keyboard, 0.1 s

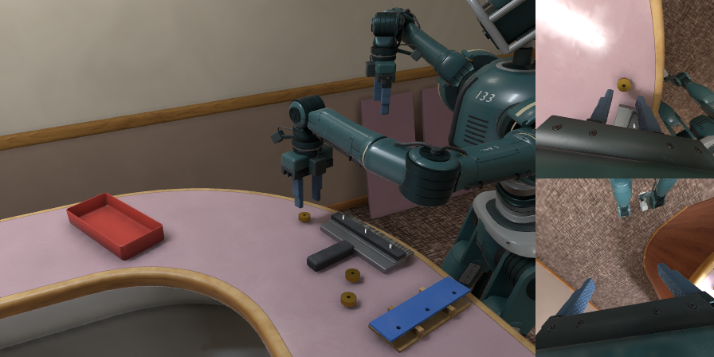R 295 413 1250, 0 100 0, -5 0 -100, 110. L 66 527 931, -1 100 1, 82 0 58, 40. Base. Camera 590, -2 45 89, 100 5 0

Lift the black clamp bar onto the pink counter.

L> d17 r3 s12 q1
